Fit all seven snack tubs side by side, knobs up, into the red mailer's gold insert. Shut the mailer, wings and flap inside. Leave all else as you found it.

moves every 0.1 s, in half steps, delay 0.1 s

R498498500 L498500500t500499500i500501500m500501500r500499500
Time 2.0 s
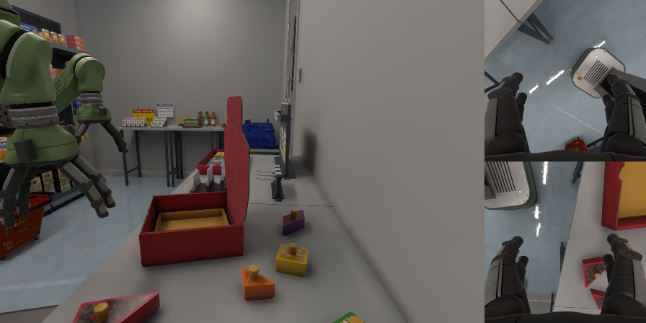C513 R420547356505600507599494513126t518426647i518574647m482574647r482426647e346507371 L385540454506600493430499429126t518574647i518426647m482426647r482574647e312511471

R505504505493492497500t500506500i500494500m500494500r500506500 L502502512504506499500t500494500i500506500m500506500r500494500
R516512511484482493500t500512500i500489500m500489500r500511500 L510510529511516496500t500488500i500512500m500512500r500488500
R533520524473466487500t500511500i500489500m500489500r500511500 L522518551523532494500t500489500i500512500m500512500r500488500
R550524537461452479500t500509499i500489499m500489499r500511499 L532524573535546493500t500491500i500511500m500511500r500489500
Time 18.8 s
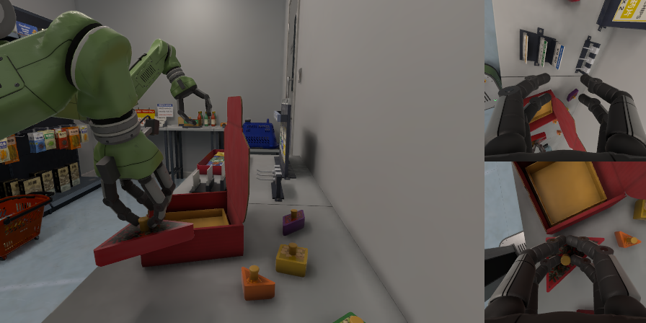C513 R460546356508593536597500477000t518496646i518508646m482515647r482486646e390514298 L462514485552585490585450518046t518531646i518469646m482469646r482531646e395506438

R532478574502538498500
R539490583502532500500t500502499
R544504590500524500500
R541528584500512498500
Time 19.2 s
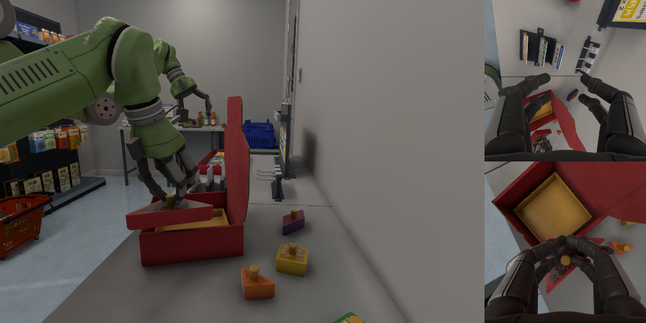C513 R468543373517593533588501453000t518495646i518508646m482515647r482486646e399511306 L461514485552585490585450518046t518531646i518469646m482469646r482531646e395506438

R533548568
R520556540
R508546515
R500528500
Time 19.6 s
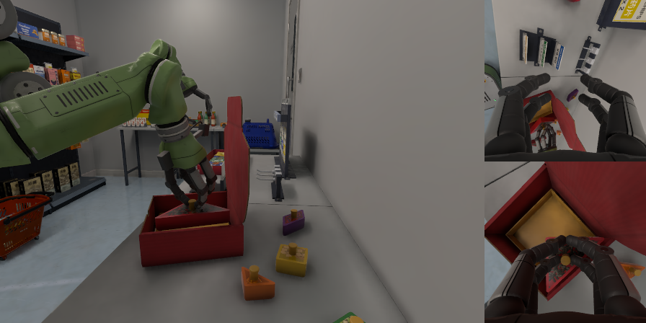C513 R475552386518593532587500450000t518495646i518508646m482515647r482486646e406512315 L462515485552585490585450518046t518531646i518469646m482469646r482531646e395506438

hold
hold
hold
hold
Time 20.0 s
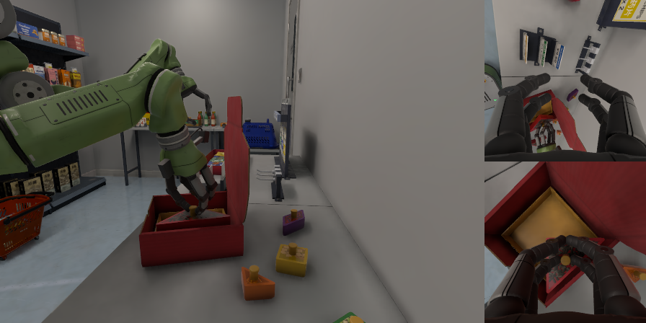C513 R475555386519593532587500450000t518495646i518508646m482515647r482486646e406513315 L461514485552585490585450518046t518531646i518469646m482469646r482531646e395506438

hold
Ri500497499
Rt500502499
R496500497500502502500
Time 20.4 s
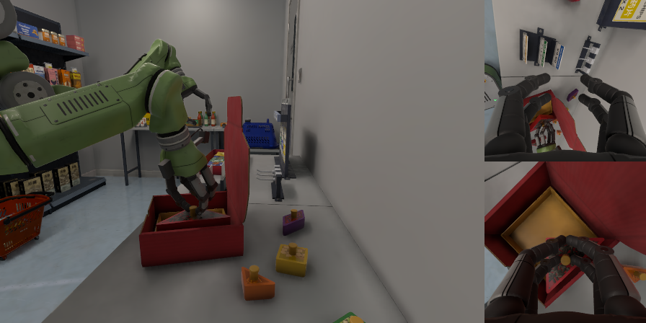C513 R475555386519593532587500450000t518495646i518508646m482515647r482486646e406513315 L462514485552585490585450518046t518531646i518469646m482469646r482531646e395506438

R494508499497504504500
R494518499497506504500
R496528497497504504500
R496532497
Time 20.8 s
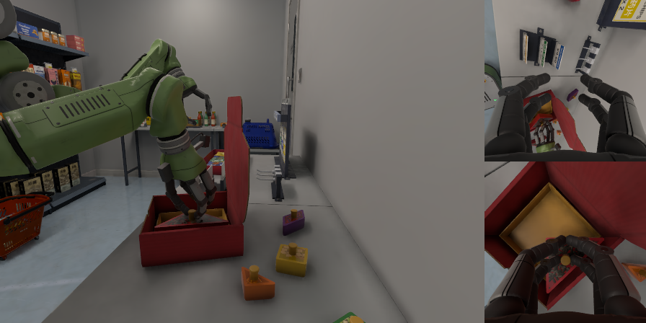C513 R474557386518594531585501448000t518495646i518508646m482515647r482486646e406513315 L462514485552585490585450518046t518531646i518469646m482469646r482531646e395506438

R498530498
R498528498
R498522498
R498516498
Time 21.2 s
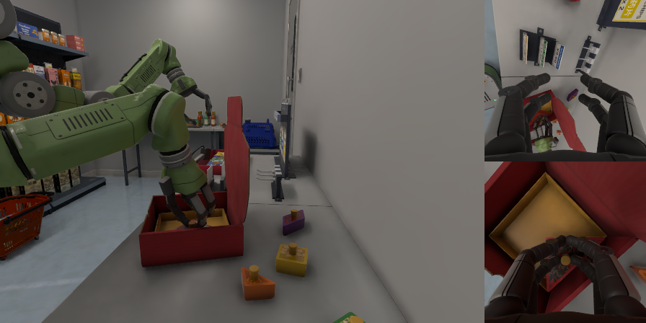C513 R474565386517594530585501448000t518495646i518508646m482515647r482486646e406515315 L462514485552585490585450518046t518531646i518469646m482469646r482531646e395506438

hold
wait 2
Rt500499499i500499499m500497498r500504499
Rt500491500i500506500m500501499r500499500
Rt500485501i500512501m500505500r500495501
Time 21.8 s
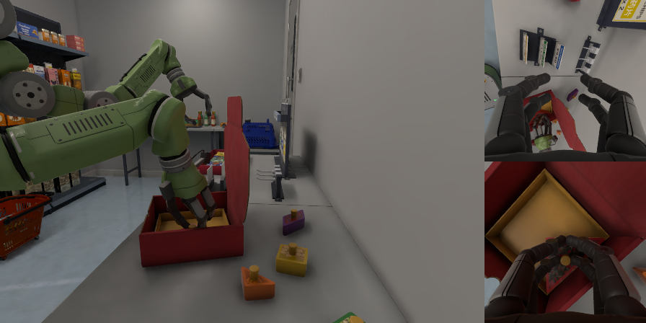C513 R474566386517594530585501448000t518495646i518508646m482515647r482486646e406516315 L461514485552585490585450518046t518531646i518469646m482469646r482531646e395506438

Rt500486501i500512501m500505500r500494500
Rr500495500
Rt500497500r500498500
hold
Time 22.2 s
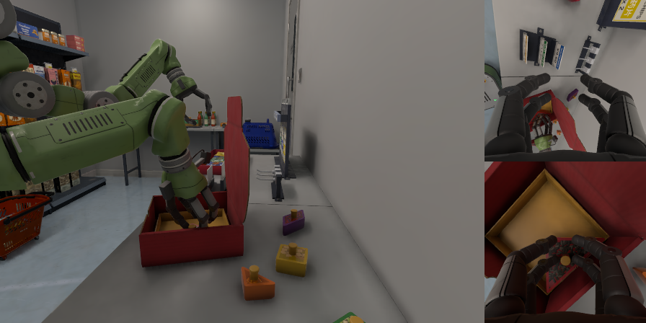C513 R474566386517594530585501448022t518480647i518518647m482519646r482481647e406516315 L461514485552585490585450518046t518531646i518469646m482469646r482531646e395506438

Rt500501500
R498484498
R499466496
R502452478i500499500
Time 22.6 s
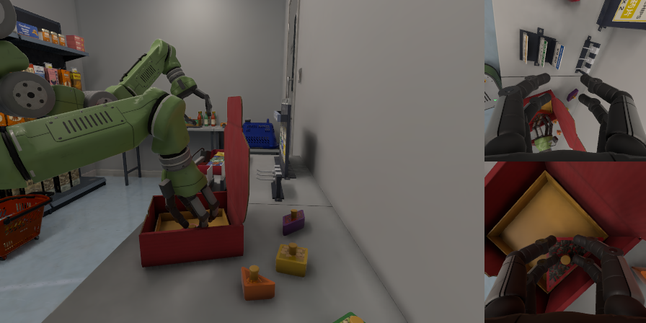C513 R474564386517594530585501448025t518480647i518521647m482520646r482480647e406516315 L462514485552585490585450518046t518531646i518469646m482469646r482531646e395506438

R505452454
R508462426
R511478407500498500500
R513492395498490500500
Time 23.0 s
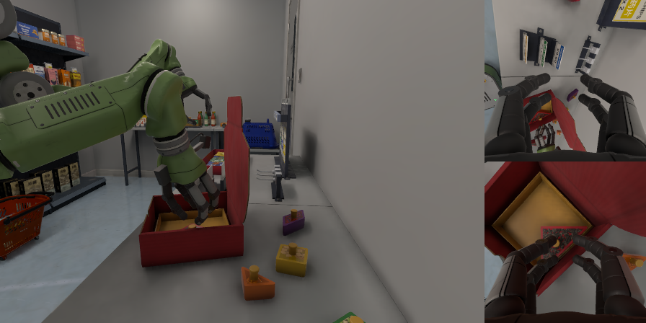C513 R475556375517594530585501448024t518480647i518520647m482520646r482480647e405513311 L461514485552585490585450518046t518531646i518469646m482469646r482531646e395506438

R513498393496478499500
R512504399492470501500
R511506407485470504500
R508508404483476505500
